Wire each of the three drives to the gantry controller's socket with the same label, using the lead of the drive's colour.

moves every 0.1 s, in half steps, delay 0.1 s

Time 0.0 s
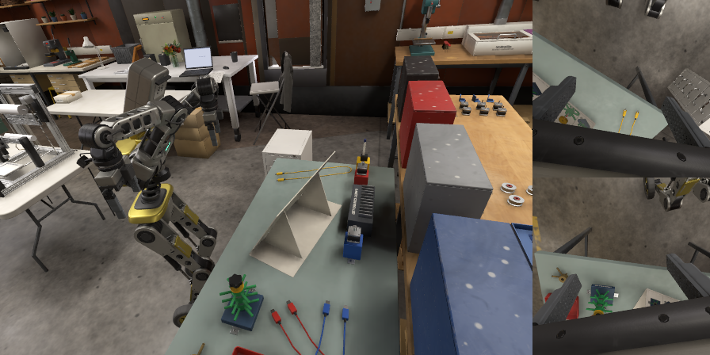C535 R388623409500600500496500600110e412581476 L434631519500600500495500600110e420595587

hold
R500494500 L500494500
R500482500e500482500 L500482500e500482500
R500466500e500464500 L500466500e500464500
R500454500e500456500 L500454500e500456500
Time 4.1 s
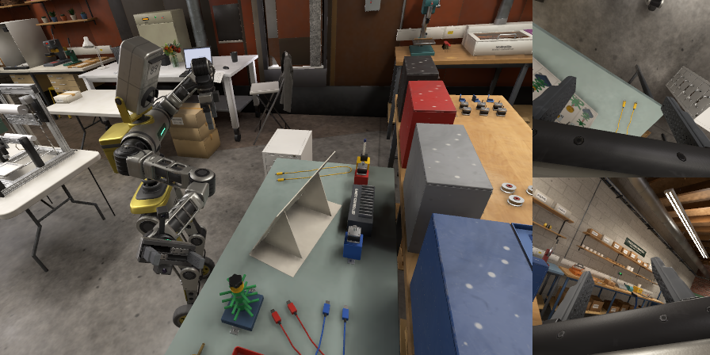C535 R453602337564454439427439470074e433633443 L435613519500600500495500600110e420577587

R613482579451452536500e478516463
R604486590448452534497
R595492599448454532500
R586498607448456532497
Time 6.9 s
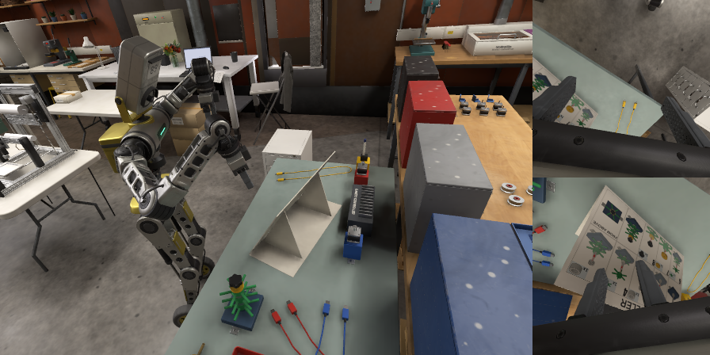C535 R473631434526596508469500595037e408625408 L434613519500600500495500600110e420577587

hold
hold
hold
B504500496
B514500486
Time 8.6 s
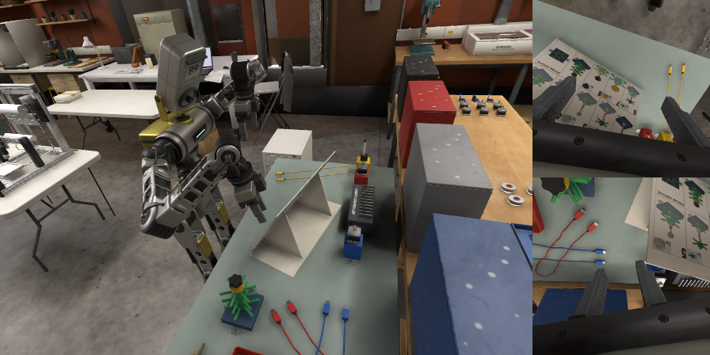C535 R486631396527596500499500600037e416625391 L474613489500600500525500597110e480577558

R506502501 B515501544
R506504501 L506502501 B520501555
R503500504 B523501564
R501500504500498500500 B525501569
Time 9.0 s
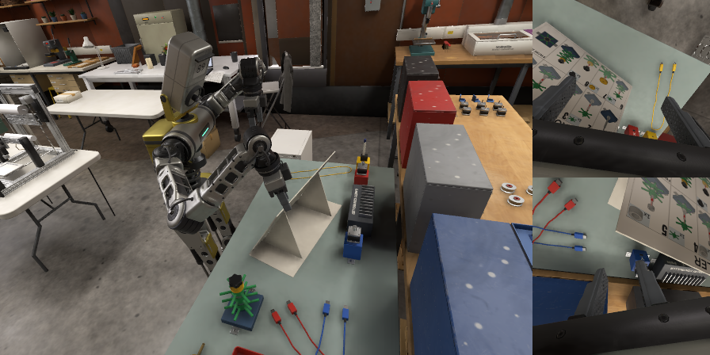C535 R506631408527596504486500599037e437625394 L482613498500600500513500599110e480577568

R502500502 B525502571
B524502569
B522502565
B519501557
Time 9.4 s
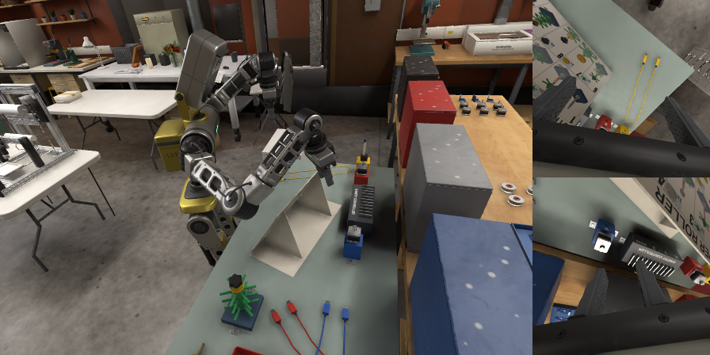C535 R538631433525596510464500593037e474625405 L496613516500600500492500600110e478577584

R498500498 B515500546
R497500496 B511500532
B506500518
hold
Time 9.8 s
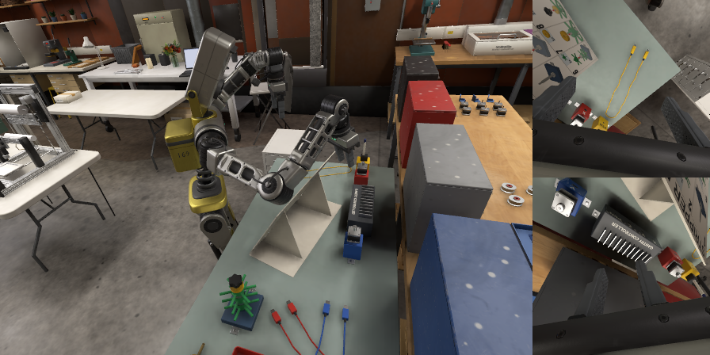C535 R556631454524596513451500587037e496625417 L502613530500600500477500597110e475577594

R497500496 L497500496
hold
R500500500500502500500
L502500502
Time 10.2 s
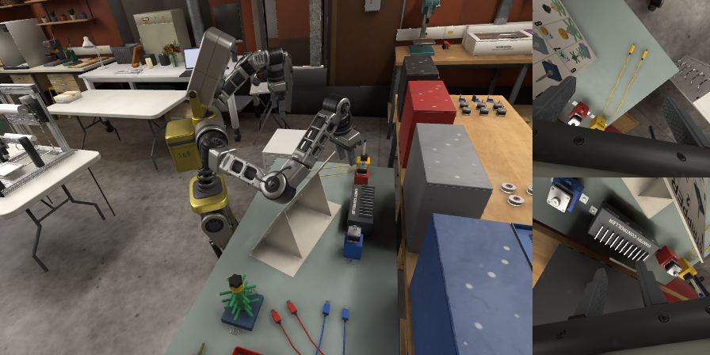C535 R556631455524596513451500587037e497625417 L501613530500600500476500597110e475577595

R500500500500500500500
hold
hold
hold
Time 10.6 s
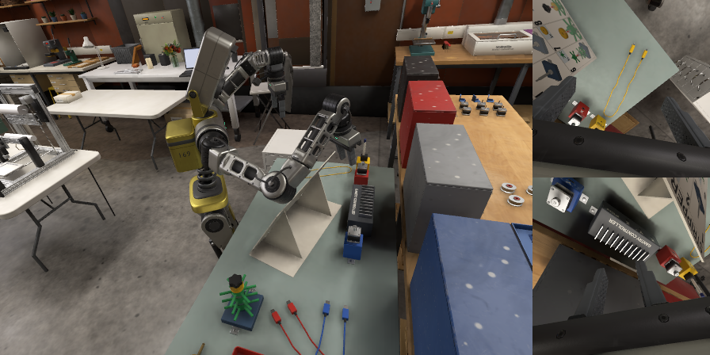C535 R557631455524596513451500587037e498625417 L502613531500600500476500597110e475577595

R500494488502498498500e490494489 L506510499500508498494
R499488468503494493500e474484472 L514524496501518494475
R497488438506488489500e448476449 L525544490502534488500
R493494414510484486500e429484440 L534562487501550482478
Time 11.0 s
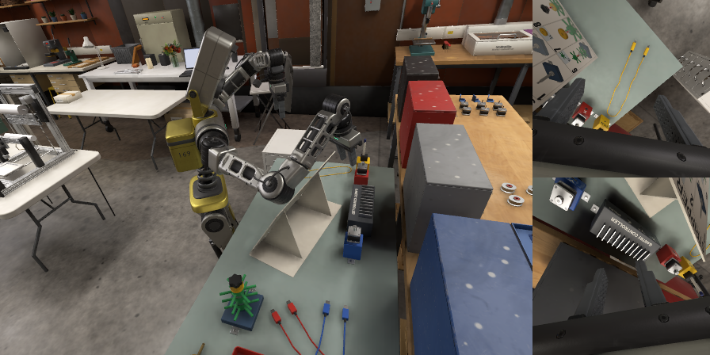C535 R557630452526595515449500586037e495623414 L503615530502600500482500598085e476578595

R487516399510486484500 L542574484499562480500
R481540398510486486500 L546580481497566478478
R476562402507486491500 L545584479493568477500
R472576407501488496500 L545584479491568477477
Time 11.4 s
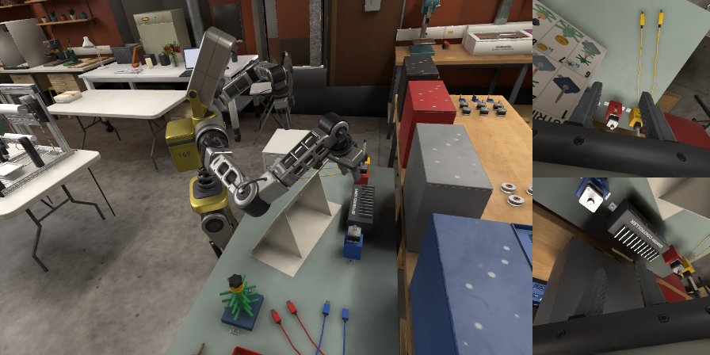C535 R554633431533591525440500580037e476621401 L512631527516599496526500597041e480588597

R469586410498486502500 L545584479487568480500e512568529
R469588410495486505500 L543584478485568482482
R467590412493484507500 L541582476484570484500
R463590412491482509500 L539582476480570485500
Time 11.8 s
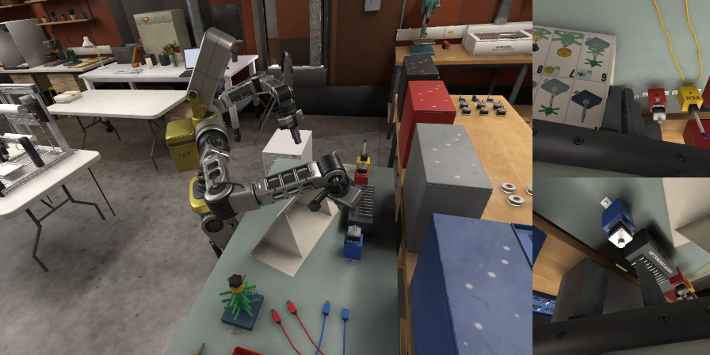C535 R548652411531591528432500573037e460615395 L522649522524594476571500571000e484603603

R461590411488480512500 L539582476478568487500
R459590411486476512500 L537582478478568491500
R456586409482470513500 L533580477479570493500
R450580408478466513500 L533580479477568495500
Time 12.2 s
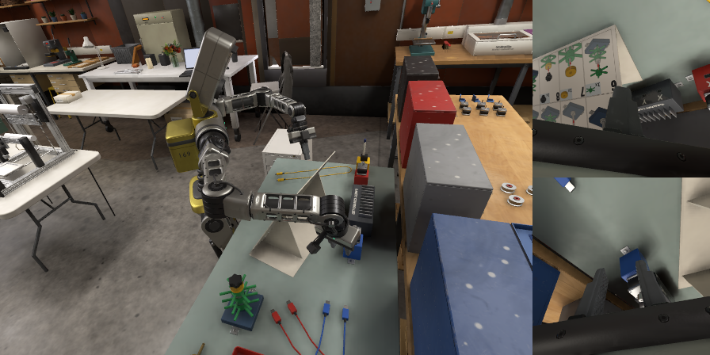C535 R539671391519595525422500562037e459614395 L530668517512586451597501526000e485624604

R450568418476466514500 L528572482480562499500
R455556428477468511500 L522562485482554501500
R465542442481474509500 L519546489486540500500
R476528461487482506500 L513532494492526499500
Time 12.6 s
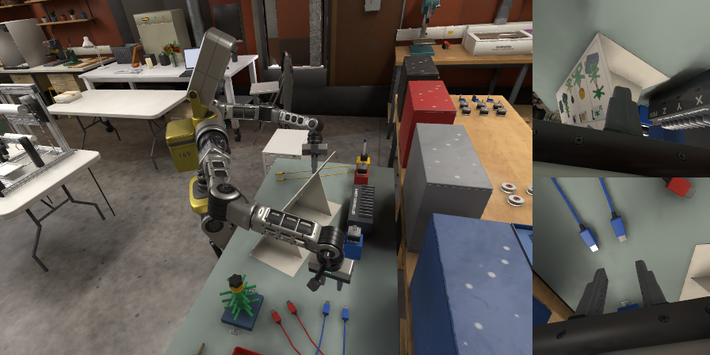C535 R529687373505599511409500541037e461617395 L536683512486577438598501479000e487639590

R487514482492490503500 L506516499496514499500
R495504493496496501500 L502506502498506500500
hold
hold
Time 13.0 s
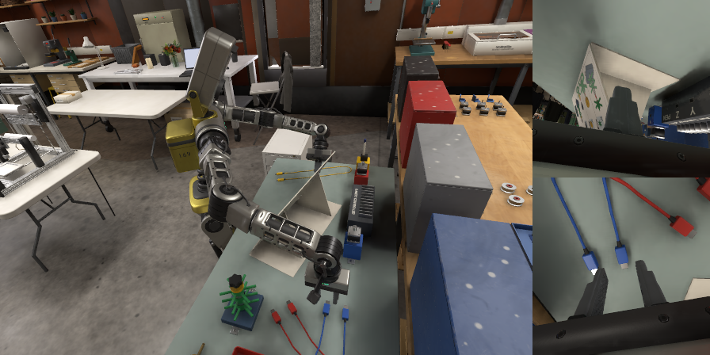C535 R525691367502600505405500532037e462617395 L538688512477574437594500466000e487640581

L497508494
L494520487
L486538476
L483550466e491520481
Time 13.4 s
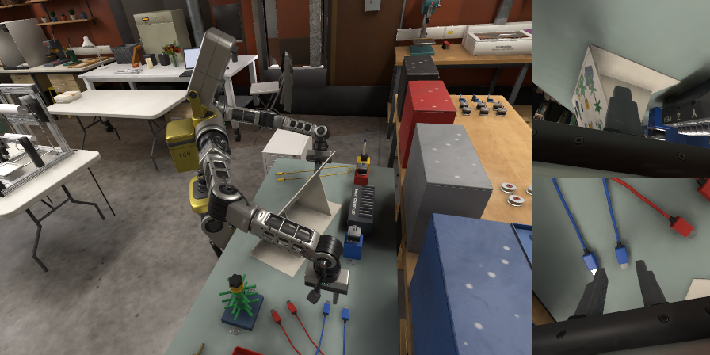C535 R525691367502600505405500532037e462617395 L537690510477574437594500466000e487641580

L481556464e491520479
L479550469
L474534486
L472516500
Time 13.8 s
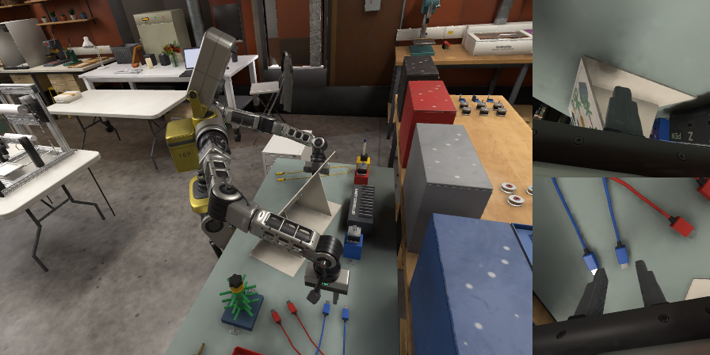C535 R525691367502600505405500532037e462617395 L533701503477574437594500466000e486646576

L471506512
L470502515
L470500515
L470500515
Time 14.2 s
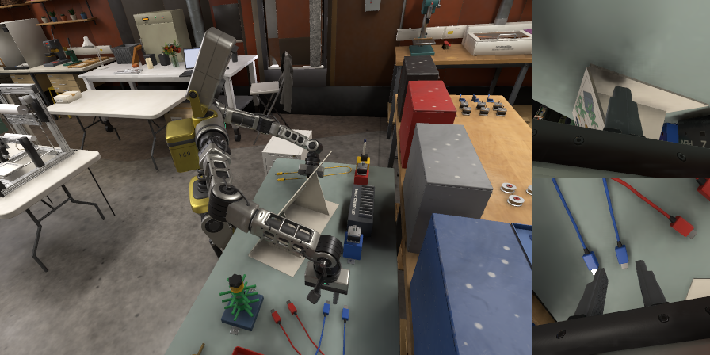C535 R525691367502600505405500532037e462617395 L527703504478574437594500467000e484650584

L470500515500500500500
L476498516
L493490519
L509482523500500500500
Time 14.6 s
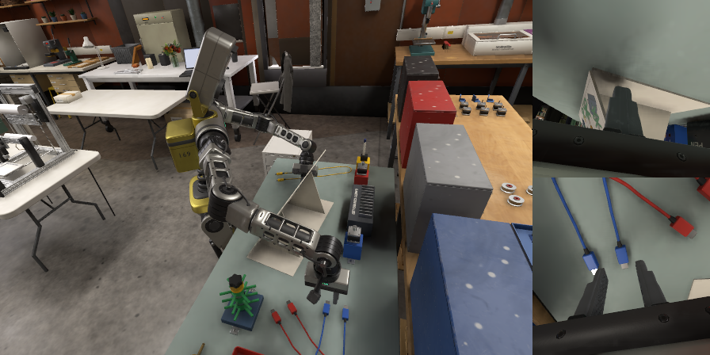C535 R525691367502600505405500532037e462617395 L521703508478574437594500467000e481651592

L521470533
L524458543
L520450552e505466532
L515446550
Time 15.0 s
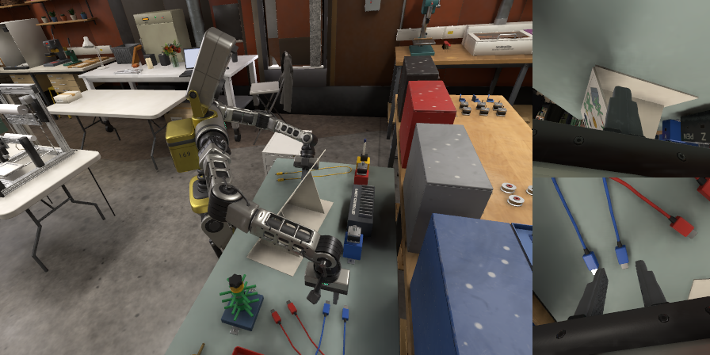C535 R525691367502600505405500532037e462617395 L524697515478574437594500467000e482648596

L512460539
L507476523
R500500500 L503488510
hold
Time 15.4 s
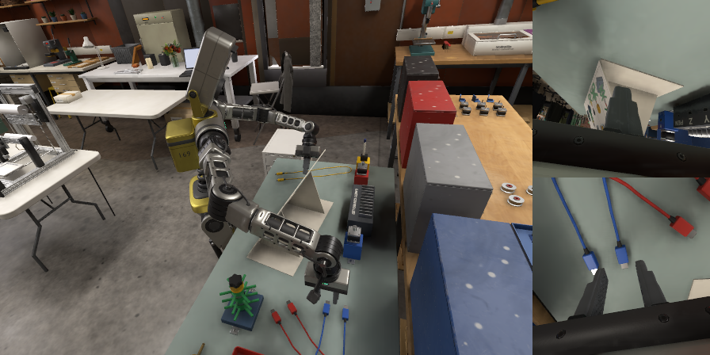C535 R525691367502600505405500532037e462617395 L527688523478574437594500467000e482643602

hold
hold
R500512500
R500526500500500500497
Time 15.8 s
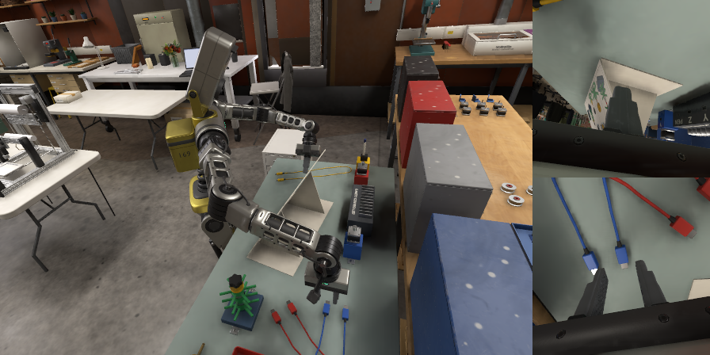C535 R525691367502600505405500532037e462617395 L527688524478574437594500467000e482642602

R500544500
R500556500
R500554500
R500544500
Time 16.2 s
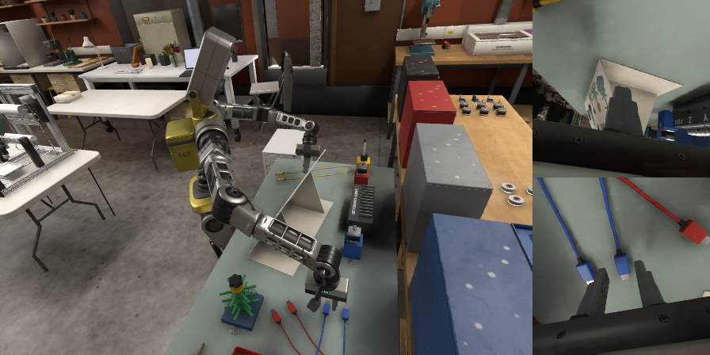C535 R525701367502600505405500532034e464620396 L527688524478574437594500467000e482642602

R500532500
R498524500
R498514500
hold
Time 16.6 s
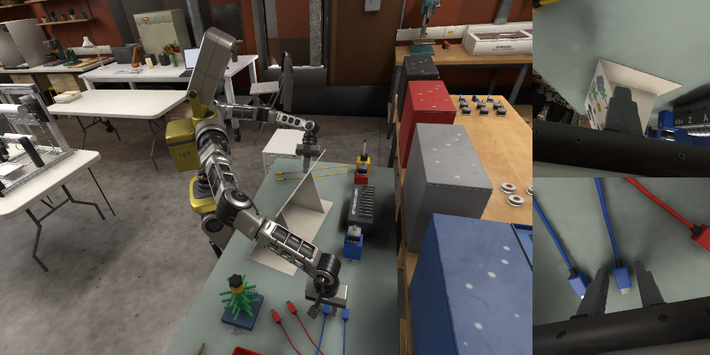C535 R525708367502600505405500532034e466624397 L527688524478574437594500467000e482642602

R502500500500502500500
R502500500500502500466
hold
R500498500
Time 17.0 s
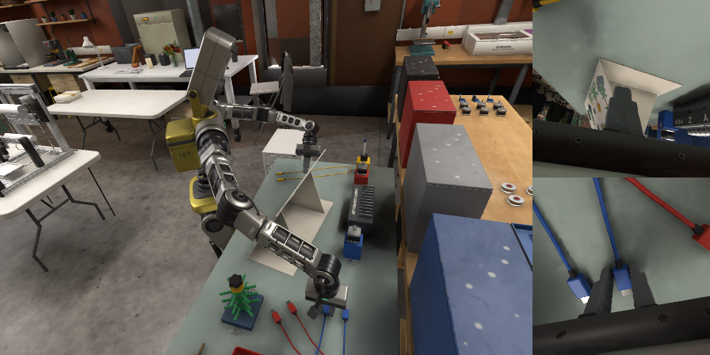C535 R525708367502600505406500533017e466624397 L527688524478574437594500467000e482642602

hold
hold
hold
R500486500
R500472502
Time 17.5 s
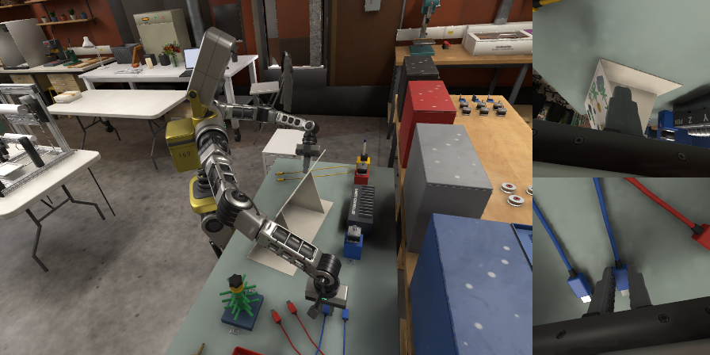C535 R525708367502600505406500533017e466624397 L527688524478574437594500467000e482642602

R502462516500510500500
R507460533500524500500
R511462551500538500500
R516468566500548500500
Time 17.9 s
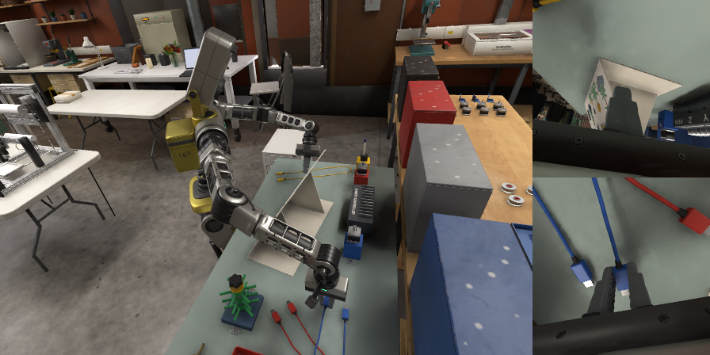C535 R526700371502600504409500541017e463619396 L527688524478574437594500467000e482642602

R517476574500554500500
R518482578502556500500
R516486579502556500500
R518486578500558500500
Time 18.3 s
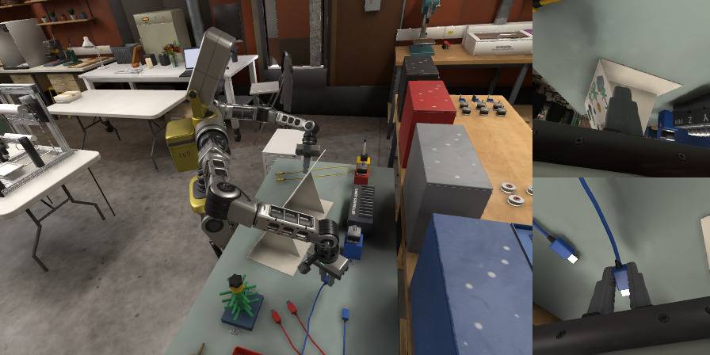C535 R529695387504600503431500572017e460615395 L527688524478574437594500467000e482642602

R518488578500558502500
R518490578502556502500
R518490578502556500500
R518490578500556498500
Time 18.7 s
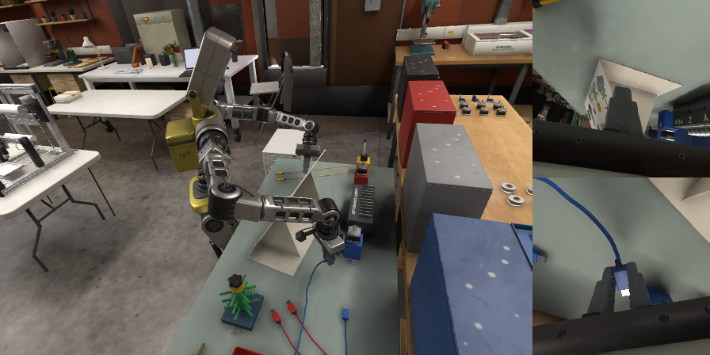C535 R533692404504600501467500594017e462617395 L527688524478574437594500467000e482642602

R517490574500554500500
R516492568502552500500
R515494564502548500500
R515492559500542500500
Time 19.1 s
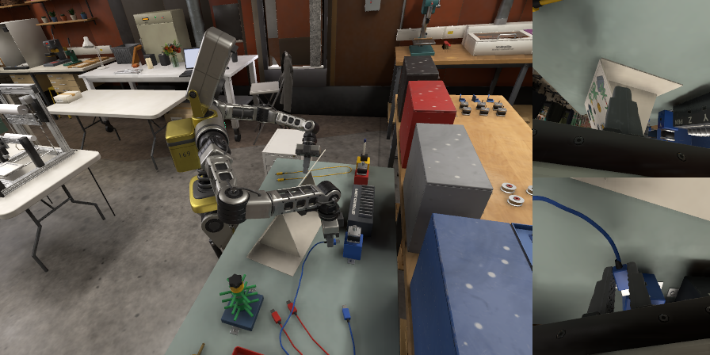C535 R537690420505600500507500600017e467622397 L527688524478574437594500467000e482642602

R510494541500532500500e524512509
R506498525500520500500
R504498512
R501500504
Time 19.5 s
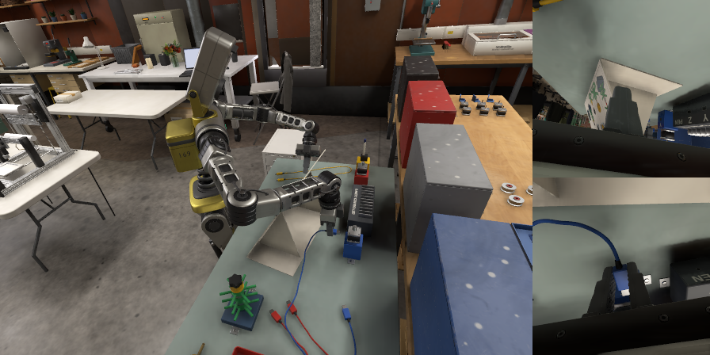C535 R539688430505600498531500595017e472625399 L527688524478574437594500467000e482642602

hold
hold
R500500500500502500500
hold
Re502488498
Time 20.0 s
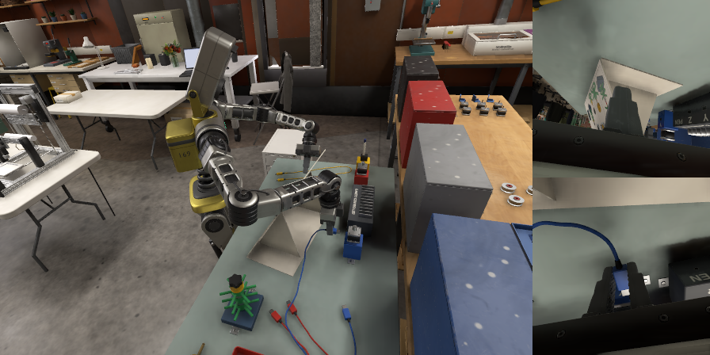C535 R539688430505600498532500595017e472626399 L527688524478574437594500467000e482642602

hold
Re502486498
hold
Re500488500 Le502500500
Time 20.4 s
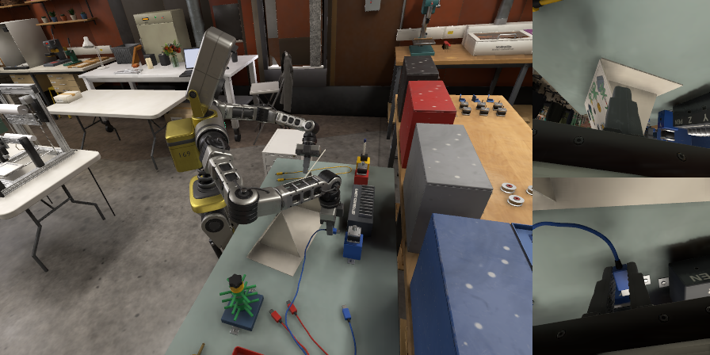C535 R539689430505600498532500595017e473623399 L527688524478574437594500467000e482642602

hold
Re502490498
hold
R500500500e502488500 Le500502500
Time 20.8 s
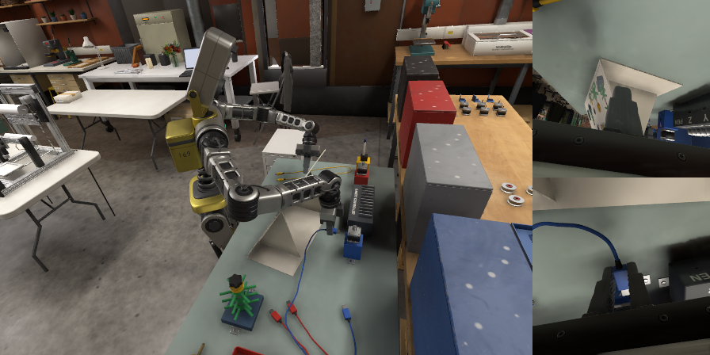C535 R539689430505600498532500595017e473621399 L527688524478574437594500467000e482642602

Re502488498
hold
Re502488502 Le500502500
hold
